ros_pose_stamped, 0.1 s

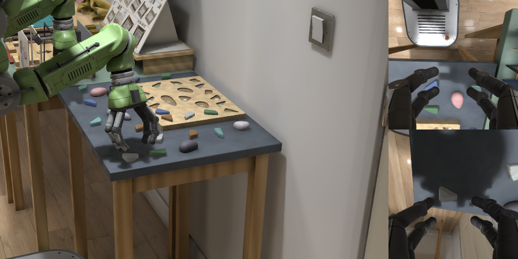R 281 -255 47, 8 -30 -95, 97 25 0, 59, tips 18 -37 147, 18 37 147, -18 37 146, -18 -38 147. L 215 186 80, 1 0 -100, 0 100 0, 47, tips 18 32 147, 18 -31 147, -18 -31 147, -18 31 147. Base. Camera -178 -1640 757, 37 83 -42, 92 -40 2
right_pose: {position: {x: 0.2811, y: -0.2545, z: 0.0470}, orientation: {x: 0.604, y: 0.781, z: -0.096, w: 0.127}}
right_gripper: {position: 0.0589}
right_thumb: {thumb_x: 0.0184, thumb_y: -0.0375, thumb_z: 0.1466}
right_index: {index_x: 0.0184, index_y: 0.0374, index_z: 0.1468}
right_middle: {middle_x: -0.0184, middle_y: 0.0373, middle_z: 0.1464}
right_ring: {ring_x: -0.0184, ring_y: -0.0376, ring_z: 0.1465}
left_pose: {position: {x: 0.2151, y: 0.1859, z: 0.0798}, orientation: {x: 0.001, y: 1.000, z: 0.000, w: 0.007}}
left_gripper: {position: 0.0469}
left_thumb: {thumb_x: 0.0184, thumb_y: 0.0316, thumb_z: 0.1470}
left_index: {index_x: 0.0184, index_y: -0.0313, index_z: 0.1466}
left_middle: {middle_x: -0.0184, middle_y: -0.0313, middle_z: 0.1466}
left_ring: {ring_x: -0.0184, ring_y: 0.0312, ring_z: 0.1466}
base: {forward: 0.0000, left: 0.0000, turn_left: 0.000}

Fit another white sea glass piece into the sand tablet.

right_pose: {position: {x: 0.2739, y: -0.2666, z: 0.0431}, orientation: {x: 0.611, y: 0.773, z: -0.108, w: 0.134}}
right_gripper: {position: 0.0593}
right_thumb: {thumb_x: 0.0184, thumb_y: -0.0369, thumb_z: 0.1468}
right_index: {index_x: 0.0184, index_y: 0.0378, index_z: 0.1469}
right_middle: {middle_x: -0.0184, middle_y: 0.0370, middle_z: 0.1462}
right_ring: {ring_x: -0.0184, ring_y: -0.0373, ring_z: 0.1465}
left_pose: {position: {x: 0.2156, y: 0.1860, z: 0.0796}, orientation: {x: 0.001, y: 1.000, z: 0.001, w: 0.007}}
left_gripper: {position: 0.0471}
left_index: {index_x: 0.0184, index_y: -0.0316, index_z: 0.1466}
left_middle: {middle_x: -0.0184, middle_y: -0.0316, middle_z: 0.1466}
left_ring: {ring_x: -0.0184, ring_y: 0.0315, ring_z: 0.1466}
base: {forward: -0.0001, left: -0.0001, turn_left: 0.000}
